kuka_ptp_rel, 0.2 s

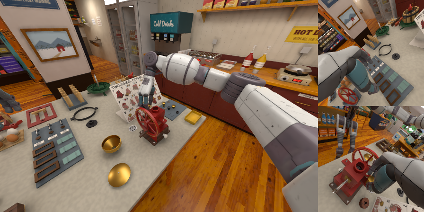R joints 110 36 -79 80 121 -97 -89, 725 -124 217, 0 0 -100, -72 70 0, 28, tips 22 34 153, 33 82 154, 9 83 154. L joints 134 79 -94 118 71 -77 51, 666 424 336, 0 0 -100, -98 -18 0, 83, tips 22 -6 153, 34 -109 155, 9 -109 154. Torso joints 451. Base. Head -18 37. Camera 213 -27 602, 76 -25 -61, -31 -95 0

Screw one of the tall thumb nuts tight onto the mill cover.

R: PTP_REL {A1 0.11, A2 -0.24, A3 -0.01, A4 -0.17, A5 -0.05, A6 -1.03, A7 -0.90}
R: GRIP(20.0)
R: SET_thumb({thumb_x 0.0, thumb_y 1.5, thumb_z 0.0})
R: SET_index({index_x 0.0, index_y -1.5, index_z 0.0})
R: SET_middle({middle_x 0.0, middle_y -1.5, middle_z 0.0})
L: PTP_REL {A1 0.09, A2 0.06, A3 0.06, A4 0.22, A5 -0.01, A6 -0.14, A7 0.11}
